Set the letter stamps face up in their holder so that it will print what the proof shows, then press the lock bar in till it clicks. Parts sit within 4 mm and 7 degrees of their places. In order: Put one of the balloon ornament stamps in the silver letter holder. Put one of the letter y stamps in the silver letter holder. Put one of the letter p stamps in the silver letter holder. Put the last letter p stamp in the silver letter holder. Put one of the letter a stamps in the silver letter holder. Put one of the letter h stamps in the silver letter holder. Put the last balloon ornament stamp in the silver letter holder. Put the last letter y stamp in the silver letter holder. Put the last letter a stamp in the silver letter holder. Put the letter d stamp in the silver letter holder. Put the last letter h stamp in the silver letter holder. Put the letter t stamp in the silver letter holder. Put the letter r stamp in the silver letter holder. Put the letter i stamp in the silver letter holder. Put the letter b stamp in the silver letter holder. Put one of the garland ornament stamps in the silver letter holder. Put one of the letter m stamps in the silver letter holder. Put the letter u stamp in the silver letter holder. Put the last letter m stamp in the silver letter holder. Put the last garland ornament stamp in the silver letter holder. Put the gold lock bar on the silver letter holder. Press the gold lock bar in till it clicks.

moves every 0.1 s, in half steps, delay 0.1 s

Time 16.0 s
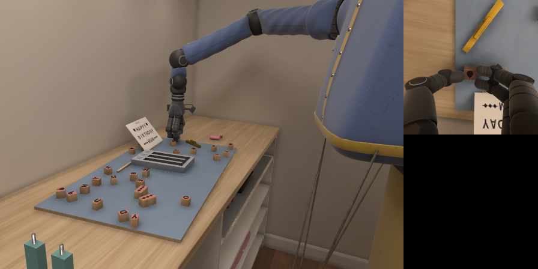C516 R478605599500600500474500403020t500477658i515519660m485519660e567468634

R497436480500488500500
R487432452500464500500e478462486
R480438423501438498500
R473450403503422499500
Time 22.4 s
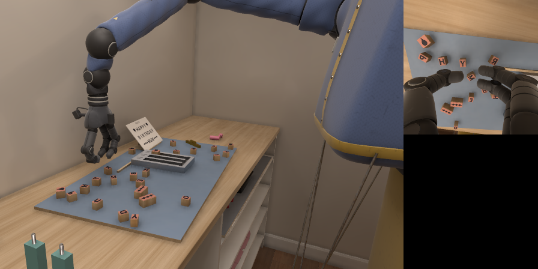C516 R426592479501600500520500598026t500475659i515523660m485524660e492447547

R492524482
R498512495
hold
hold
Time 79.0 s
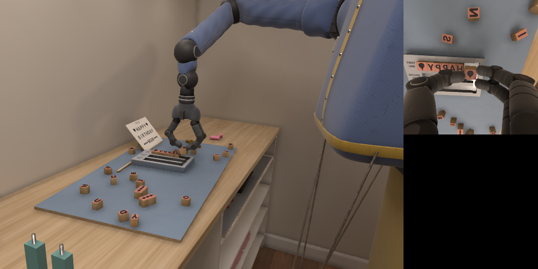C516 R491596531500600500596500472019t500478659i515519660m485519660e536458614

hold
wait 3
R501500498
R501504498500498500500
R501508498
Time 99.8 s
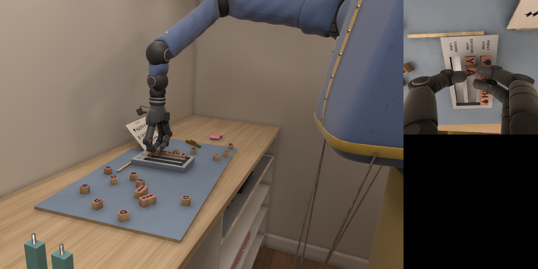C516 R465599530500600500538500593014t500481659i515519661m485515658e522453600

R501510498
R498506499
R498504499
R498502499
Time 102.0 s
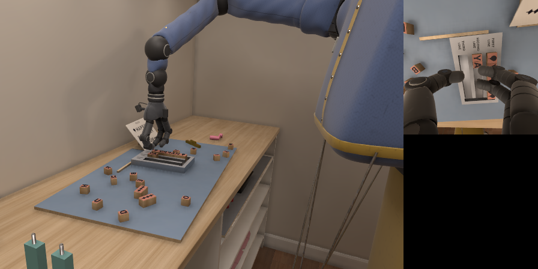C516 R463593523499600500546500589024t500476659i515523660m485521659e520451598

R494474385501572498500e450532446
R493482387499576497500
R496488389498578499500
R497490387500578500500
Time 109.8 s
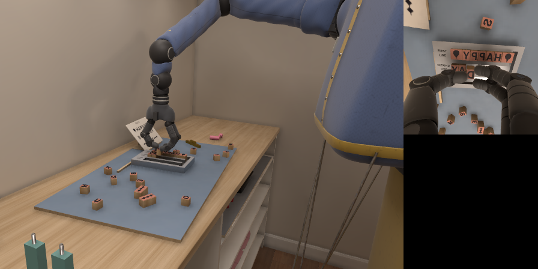C516 R468597529500600500596500472011t500482659i515515660m485515660e523452601

R502512496
R501512498
R501510498
R499508497
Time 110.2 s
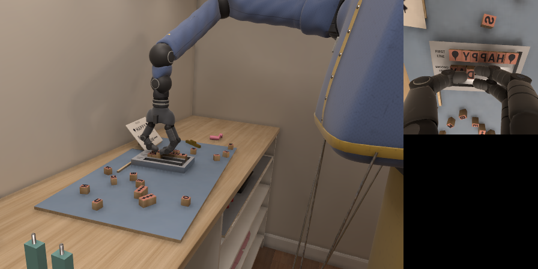C516 R468601529500600500596500472011t500482659i515515660m485515660e523454601

R498504499e502524505
R498502499e507528513
R500500500e504530509
Re503518506
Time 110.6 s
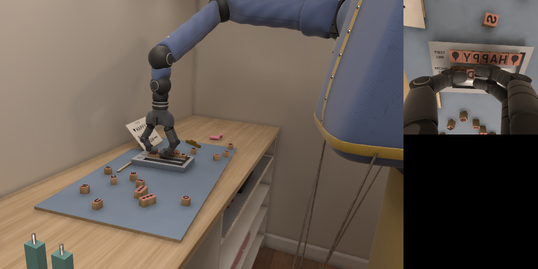C516 R467602529500600500596500471011t500483659i515515660m485515660e523458602

hold
hold
hold
Rt500503498i500498499
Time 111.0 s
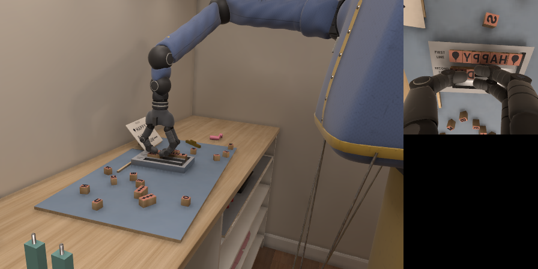C516 R467602529500600500596500472011t500483659i515516660m485516661e523459603

Rt500501500i500499500m500499500
Rt500499500i500501500m500501500
Rt500497500i500502500m500502500
Rt500496500i500504500m500504500
Ri500503500
Rt500499500
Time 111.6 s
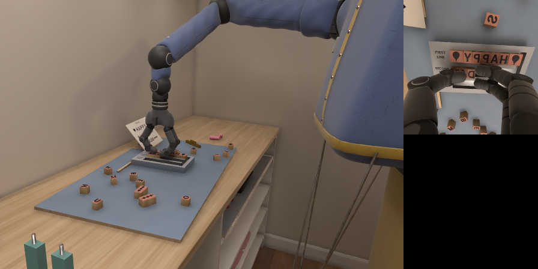C516 R467602529500600500596500472016t500480659i515518660m485518661e523459603

hold
R502496496
R502486496m500500499
R500474496
R492460485500504500500
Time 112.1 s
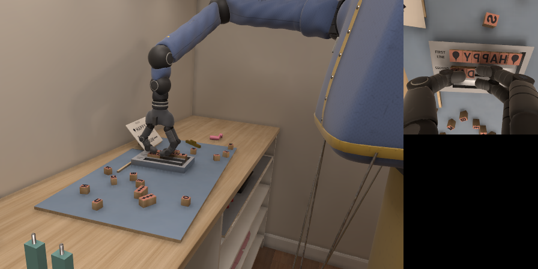C516 R467601529500600500596500472018t500479659i515519660m485520661e523459603

R481450467500512500500
R462452441501528498500
R444462418501546498500e444496436
R438472405501556498500e435508422
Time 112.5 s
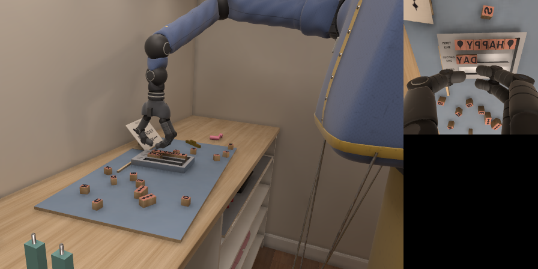C516 R462592522499600500592500461018t500479659i515519660m485520660e520455598

R434480399500562500500e438514421
R436488400500562500500
R435490401500564500500
R435496401500564500500
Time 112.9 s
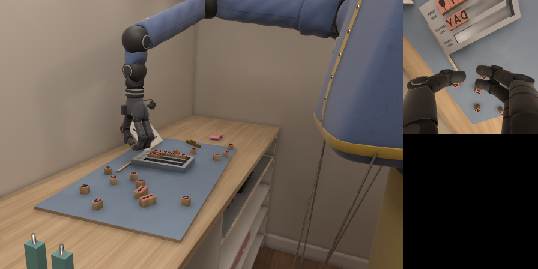C516 R447588501500600500566500425018t500479659i515519660m485520660e506457580

R433500398499564502500
R433506398501562503500e450532398
R437512402501560503500e453510388
R442520410500552500500e460512392
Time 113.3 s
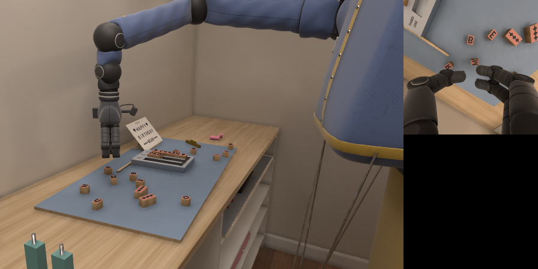C516 R432588480501600500523500403018t500479659i515519660m485520660e495464560

R449524422499540502500e470528409
R465530447501522503500
R477526467501510503500
R491520484
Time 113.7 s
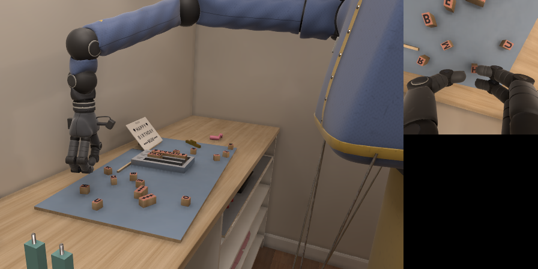C516 R421594463501600500492500400018t500479659i515519660m485520660e488468539

R498512495
hold
hold
hold
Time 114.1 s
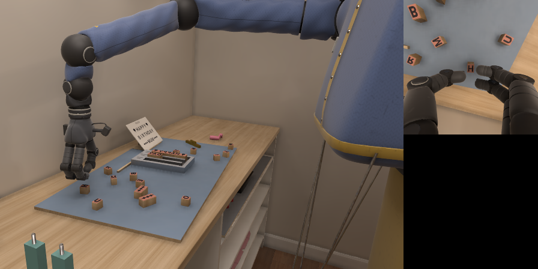C516 R420597461501600500491500400018t500479659i515519660m485520660e487471537

hold
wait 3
R502506496
R502516496
R502524496500498500500
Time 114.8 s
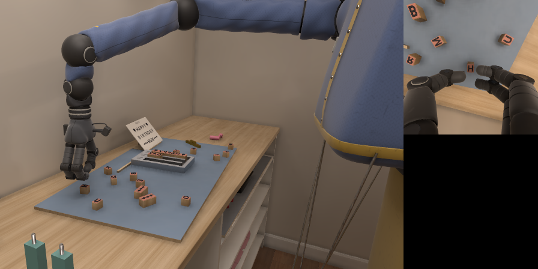C516 R420598461500600500491500400018t500479659i515519660m485520660e487471537

R502526496
R502526496
R501520498
R501512498
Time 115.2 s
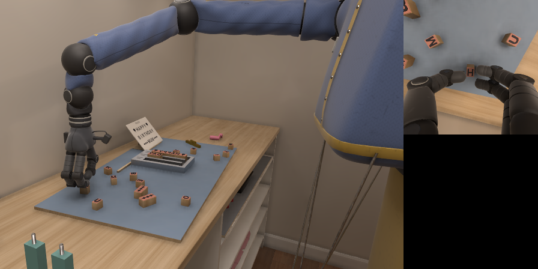C516 R420604461501600500492500400018t500479659i515519660m485520660e487475536

R502506496
hold
hold
hold
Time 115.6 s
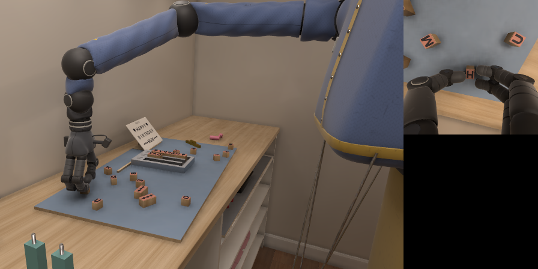C516 R420606461500600500492500400018t500479659i515519660m485520660e487477535

Rt500505500i500495500m500495500
hold
Rt500505500i500495500m500495500
Rt500501500i500495500m500495500
R503498499t500500499i500498499m500499499
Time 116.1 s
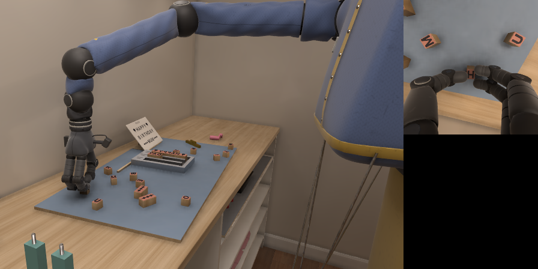C516 R420606461500600500492500400011t500483659i515516661m485516661e487477535

Rt500502497i500497497m500498498
R501494498t500504497i500498498
R501482498t500505498i500497499m500497499
R505464503499498502500m500497499
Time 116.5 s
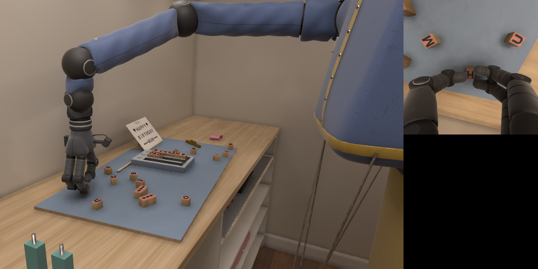C516 R420605461500600500492500400011t500482659i515515660m485515660e487477535

R512446511499496502500
R530440532500484500500i500496498e511448542
R552448560501464498500e521444566
R565456581500450500500e533446591
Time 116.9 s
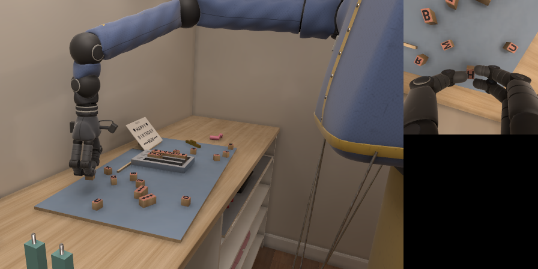C516 R424594466499600500502500400010t500483659i515515661m485515660e488469542

R575472593500442500500
R577476596501436498500
R581488594501436498500
R579492597501436498500e552464589
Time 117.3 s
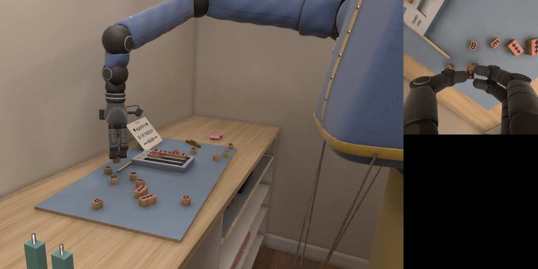C516 R440589486499600499545500411010t500482659i515515661m485515660e497457564

R577496596501436498500
R577500594503436499500
R578506595503436499500
R574512590501444498500e559486575
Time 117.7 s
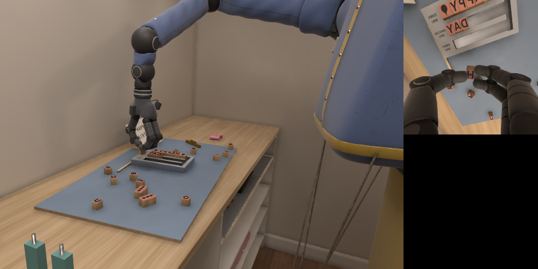C516 R457589508499600500582501442010t500482659i515515661m485515660e510450584

R565514581501454498500e555490566
R554518563501468498500e543502551
R538522543501484498500e531520539
R524520527501494498500e521538532
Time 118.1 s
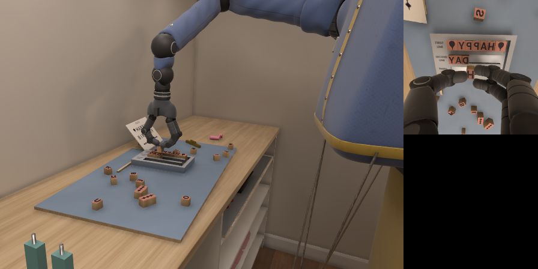C516 R470593525499600500595500470010t500482659i515515661m485515660e522447599

R510512510e513542523
R504506502e507526513
Re503512506
hold
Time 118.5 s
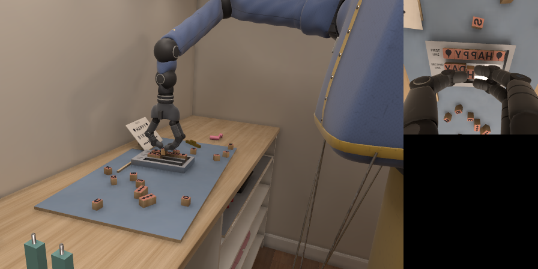C516 R472596528500600500596500471010t500482659i515515661m485515660e525454604

hold
hold
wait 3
R502500496
R502502496500498500500
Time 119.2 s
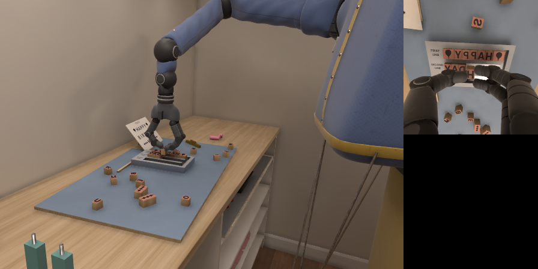C516 R472596527500600500596500471010t500482659i515515661m485515660e525454604

R501506498
R501510498
R502512496
R501512498
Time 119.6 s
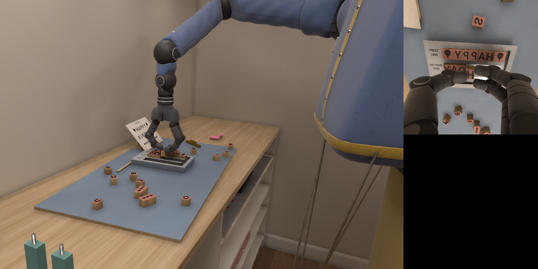C516 R472598527500600500596500472010t500482659i515515661m485515660e525455604

R501512498
R501512498
R499508497
R498504499
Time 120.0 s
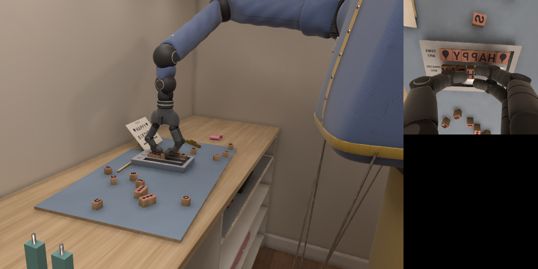C516 R472601527500600500596500472010t500482659i515515661m485515660e524457603

R498500499
hold
R499498497
hold
hold
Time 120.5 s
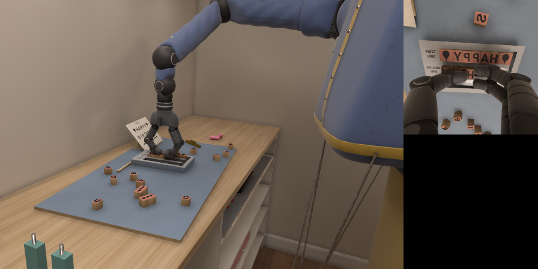C516 R471602527500600500596500472010t500482659i515515661m485515660e524458603

Rt500503498i500497499m500498499
Rt500501500i500499500m500499500
Rt500499500i500501500m500501500
Rt500497500i500502500m500502500
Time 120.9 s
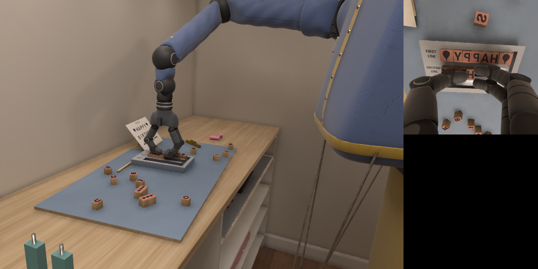C516 R471602527500600500596500472011t500482659i515515661m485515660e524458603

Rt500496500i500504500m500504500
hold
Rt500498500
hold
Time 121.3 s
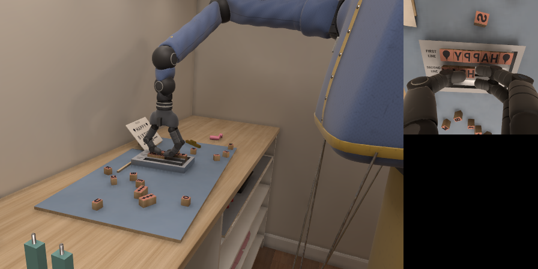C516 R471602527500600500596500472018t500479659i515519661m485519661e524458603

R503496499t500499500
R503486499
R505474498t500501500
R516458504502510501500t500501500
R533448511502524501500e531474526
